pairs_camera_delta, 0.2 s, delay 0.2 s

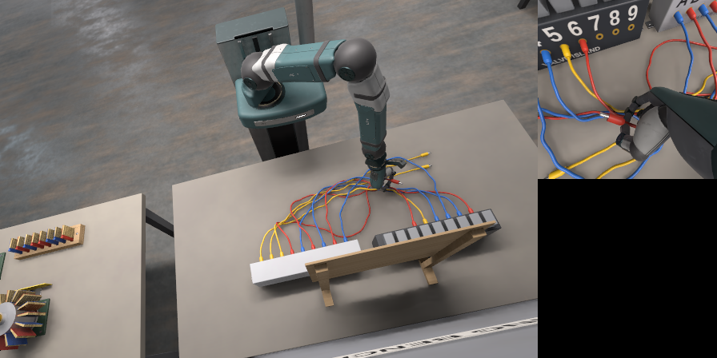R 468 2 1170, 76 1 65, -37 83 42, 0, tips 19 37 106, 22 53 108, 6 45 62. Base. Camera 2004, -18 -42 -89

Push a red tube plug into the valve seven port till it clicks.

position x=-3 y=+35 z=-13 rotation rx=+7.6 ry=+5.3 rz=+15.2 grip=+1 thumb thumb_x=+1 thumb_y=+12 thumb_z=-7 index index_x=-1 index_y=-11 index_z=-7 middle middle_x=+0 middle_y=+0 middle_z=+0 | base forward=+0 left=+0 turn_left=+0.0
